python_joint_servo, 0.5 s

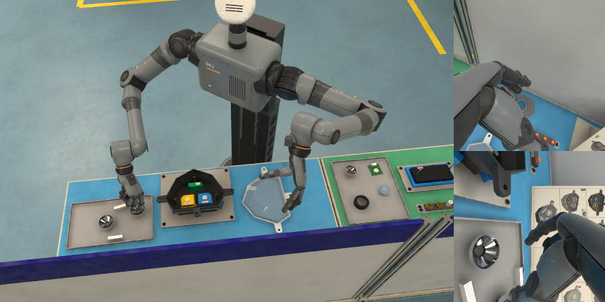R joints 27 47 -41 104 48 -49 -43, 619 -152 967, 49 -18 -85, 20 98 -9, 46, tips 17 4 123, 27 89 125, 6 44 74, -13 41 66. L joints -24 77 53 123 -102 86 -70, 451 371 1288, 56 -50 -66, -29 -87 41, 96, tips 17 13 122, 29 -106 123, 6 -107 125, -18 -107 121. Torso joints 784. Base. Camera 992 561 2322, -47 -31 -82, -53 85 -2
right.servo_j([0.476, 0.813, -0.723, 1.814, 0.841, -0.856, -0.745])
right.gripper.move(0.046)
right.move_thumb(0.017, 0.004, 0.123)
right.move_index(0.027, 0.089, 0.125)
right.move_middle(0.006, 0.044, 0.074)
right.move_ring(-0.013, 0.041, 0.066)
left.servo_j([-0.424, 1.341, 0.928, 2.152, -1.777, 1.495, -1.215])
left.gripper.move(0.096)
left.move_thumb(0.017, 0.013, 0.122)
left.move_index(0.029, -0.106, 0.123)
left.move_middle(0.006, -0.107, 0.125)
left.move_ring(-0.018, -0.107, 0.121)
torso.move(0.784)
base.move(0.000, 0.000, 0.000)

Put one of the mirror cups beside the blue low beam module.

right.servo_j([0.321, 0.536, -0.554, 1.450, 0.250, -0.344, -0.652])
right.move_ring(-0.013, 0.041, 0.067)
